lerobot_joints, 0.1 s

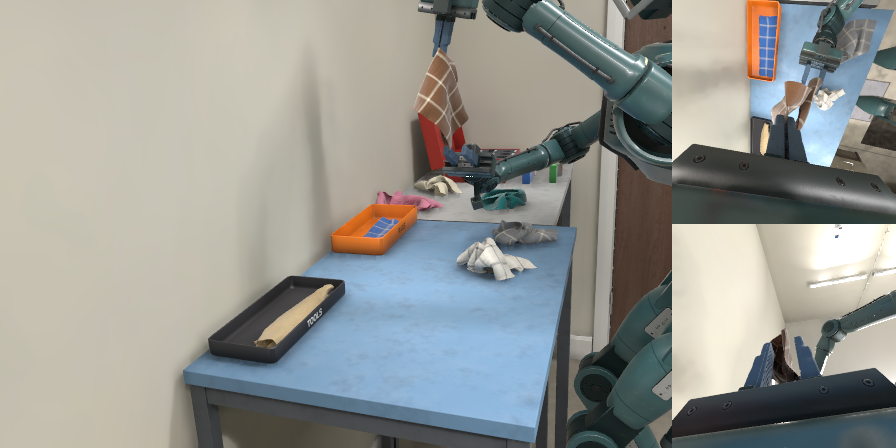R joints 49 37 -73 96 21 42 42, 453 21 241, 11 88 47, -99 12 0, 30. L joints 128 11 -88 66 111 -106 -37, 481 33 455, 21 1 -98, -97 10 -21, 2. Torso joints 372. Base. Camera 124 1398 499, 40 -87 -28, -92 -40 -7
{"right_j1.pos": 49.3, "right_j2.pos": 36.6, "right_j3.pos": -72.9, "right_j4.pos": 96.1, "right_j5.pos": 21.0, "right_j6.pos": 42.4, "right_j7.pos": 42.3, "right_grip.pos": 27, "left_j1.pos": 127.9, "left_j2.pos": 10.7, "left_j3.pos": -88.4, "left_j4.pos": 66.0, "left_j5.pos": 110.8, "left_j6.pos": -105.8, "left_j7.pos": -37.2, "left_grip.pos": 2, "t1.pos": 372.4, "forward.pos": 0.0, "left.pos": 0.0, "turn_left.pos": 0.0}

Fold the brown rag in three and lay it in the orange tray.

{"right_j1.pos": 48.1, "right_j2.pos": 32.2, "right_j3.pos": -71.0, "right_j4.pos": 95.1, "right_j5.pos": 21.7, "right_j6.pos": 40.5, "right_j7.pos": 39.6, "right_grip.pos": 27, "left_j1.pos": 127.9, "left_j2.pos": 10.7, "left_j3.pos": -88.4, "left_j4.pos": 66.1, "left_j5.pos": 110.7, "left_j6.pos": -105.8, "left_j7.pos": -37.1, "left_grip.pos": 0, "t1.pos": 372.4, "forward.pos": 0.0, "left.pos": 0.2, "turn_left.pos": 0.0}
